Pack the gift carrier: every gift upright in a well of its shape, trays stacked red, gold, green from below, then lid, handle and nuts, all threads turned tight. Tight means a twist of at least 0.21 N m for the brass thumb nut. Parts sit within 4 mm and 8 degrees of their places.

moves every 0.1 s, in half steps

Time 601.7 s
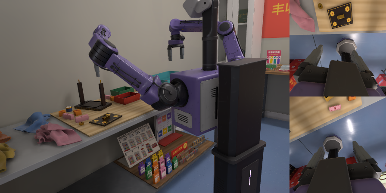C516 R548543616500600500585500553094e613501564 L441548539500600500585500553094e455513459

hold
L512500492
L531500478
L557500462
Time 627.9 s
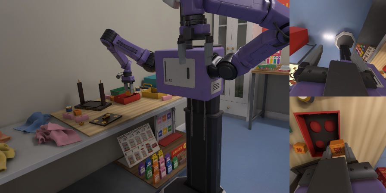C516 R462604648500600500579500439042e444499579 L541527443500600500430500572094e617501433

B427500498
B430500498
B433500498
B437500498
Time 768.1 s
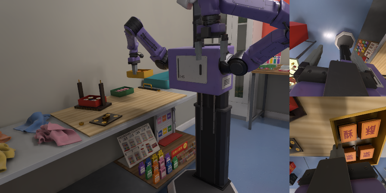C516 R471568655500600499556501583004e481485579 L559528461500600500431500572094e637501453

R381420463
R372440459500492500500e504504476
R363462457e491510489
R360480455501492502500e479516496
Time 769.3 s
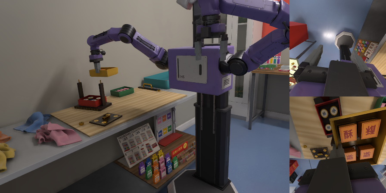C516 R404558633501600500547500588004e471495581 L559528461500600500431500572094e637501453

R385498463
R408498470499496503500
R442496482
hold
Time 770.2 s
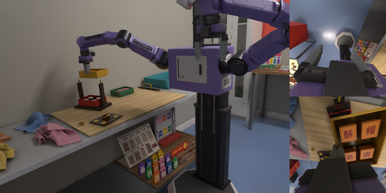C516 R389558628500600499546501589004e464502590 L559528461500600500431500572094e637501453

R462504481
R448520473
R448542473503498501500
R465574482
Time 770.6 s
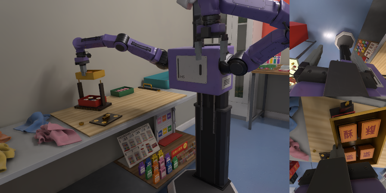C516 R382561625501600500545499589004e460508594 L559528461500600500431500572094e637501453

R482598490e480546482
R496614498e482546474
R502618499e484546474
R503612501e486546481
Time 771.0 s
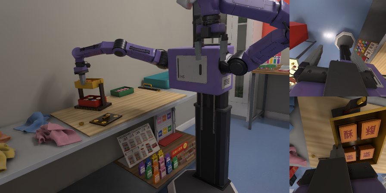C516 R380579624500600500545500589004e457516591 L559528461500600500431500572094e637501453

R504602502e487544487
R504586502e489542490
R503570501e491536496
R503552501e493528497
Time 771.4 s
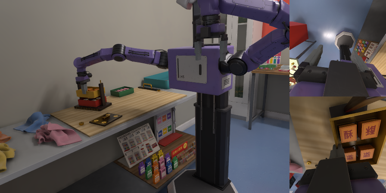C516 R380595624500600500545500589004e455523589 L559528461500600500431500572094e637501453

R502538499e494522499
R503520501e494514499
hold
hold
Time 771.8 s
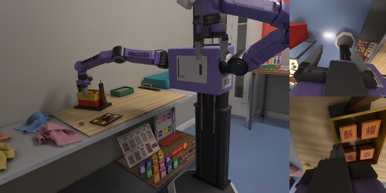C516 R380599624500600501545499589004e454525589 L559528461500600500431500572094e637501453

hold
R500502500
hold
R500498500
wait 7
R500500500500500500510
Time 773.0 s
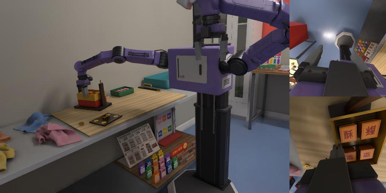C516 R380599624500600500545500589004e454525589 L559528461500600500431500572094e637501453

R500500500500500500509
hold
hold
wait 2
R500474500
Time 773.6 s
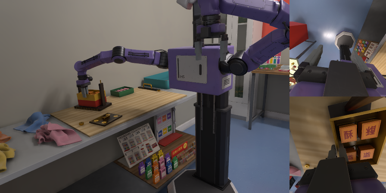C516 R380599624500600500545500589013e454525589 L559528461500600500431500572094e637501453

R505450504500498500500
R521434522500486500500
R543438546500474500500
R567458574500462500500e517446497
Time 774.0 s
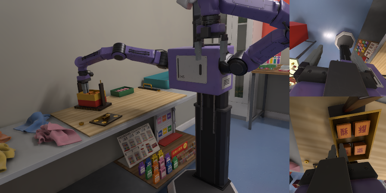C516 R383591627500600500540500592013e456519589 L559528461500600500431500572094e637501453

R584478594500458500500e515452502
R594494607500454500500e514460510
R596500610499454498500e512470519
R596500610499454498500
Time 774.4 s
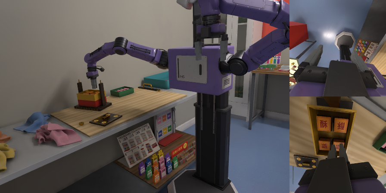C516 R397588643499600500515500599013e459511590 L559528461500600500431500572094e637501453

R596500610502454499500
R598500609502454499500
R598500609502452499500e508482544
R598500609500454500500e508488551
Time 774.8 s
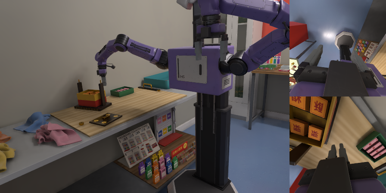C516 R412588661500600500489500599013e460507597 L559528461500600500431500572094e637501453

R598500609500454500500e507494557
R596504610500454500500
R597510607502454499500
R594524607502452499500
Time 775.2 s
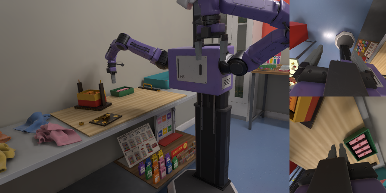C516 R428589679499600499463500593013e462506607 L559528461500600500431500572094e637501453

R591540602502454499500e507522576
R584558594502454499500e505534577
R573570584502458499500e505542572
R560570567502462499500e507540564
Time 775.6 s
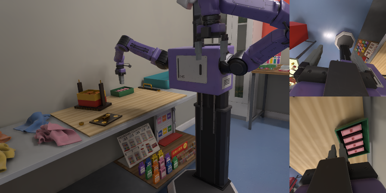C516 R442597695500600499441501580013e463510620 L559528461500600500431500572094e637501453

R545562550500470500500e507536550
R527540528
R511520514501492502500
hold
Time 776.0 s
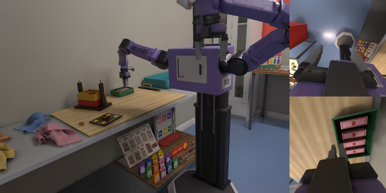C516 R448605702500600499431501572013e464515627 L559527461500600500431500572094e637501453

hold
hold
hold
R500516500
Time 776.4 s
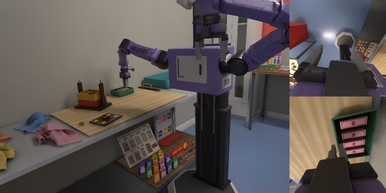C516 R448605702500600500430500572013e464515627 L559528461500600500431500572094e637501453

R500530500
R500546500
R500550500
R500546500
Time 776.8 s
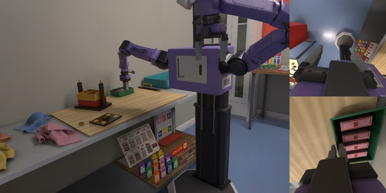C516 R448612702500600500430500572013e464518629 L559528461500600500431500572094e637501453

R502538499
R499524498
hold
R500504500
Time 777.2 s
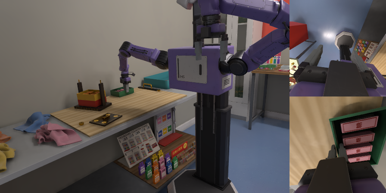C516 R448616702500600500430500572013e464520630 L559528461500600500431500572094e637501453

hold
hold
R500500500500500500487
hold
hold
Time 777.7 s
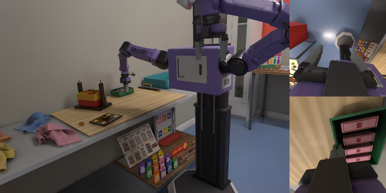C516 R448616702500600500430500572004e464520630 L559528461500600500431500572094e637501453

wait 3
R499474498500502500500
R498446497500506500500
R487410487502516499500
R479386473503526501500
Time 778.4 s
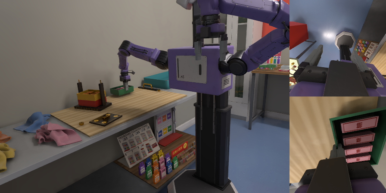C516 R447610701500600499433501574004e464517628 L559527461500600500431500572094e637501453

R468374459503534501500e493446436
R461372451501540502500
R456374447500540500500
R453376447500542500500
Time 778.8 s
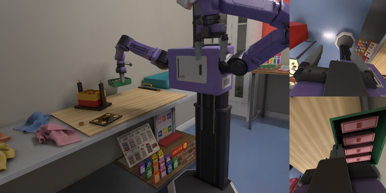C516 R441590694500600500450500586004e463508618 L559528461500600500431500572094e637501453

R452376445500540500500
R451378443501542502500e511456446
R444386436501540502500e511464446
R436398427501540502500e510470447
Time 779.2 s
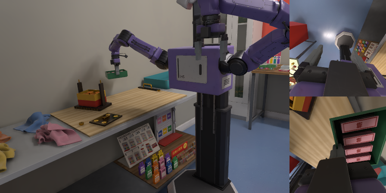C516 R434570685500600500471500596004e465500609 L559527461500600500431500572094e637501453

R425418412500540500500e509478445
R418438405500542500500e504486446
R414460398500542500500e500496446
R409478394501540502500e495504449
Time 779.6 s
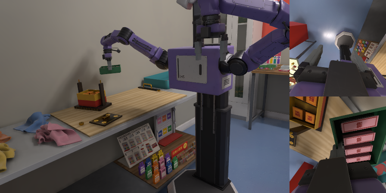C516 R421559670501600500495500600004e466498600 L559527461500600500431500572094e637501453

R408490392501540502500e492510453
R407496391501540502500e491514459
R408496392501540502500e488518465
R408498392501540502500e488522472
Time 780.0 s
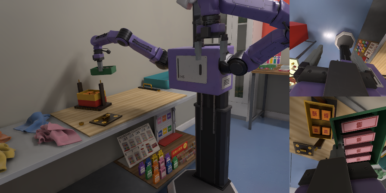C516 R406558652500600500518500598004e465500593 L559528461500600500431500572094e637501453

R410498396501540502500e486524481
R416498402500538500500e485526491
R429498415500532500500e485526498
R445498433500524500500
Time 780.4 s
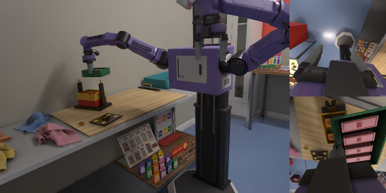C516 R392558636501600500539500592004e462504591 L559528461500600500431500572094e637501453

R465498458501514502500
hold
hold
hold
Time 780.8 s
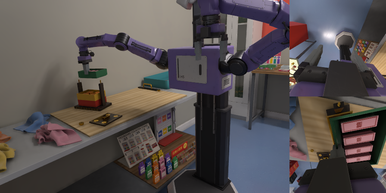C516 R387558631500600500545500589004e461506591 L559528461500600500431500572094e637501453

hold
hold
R486498485
R473502472502502499500
R461518460
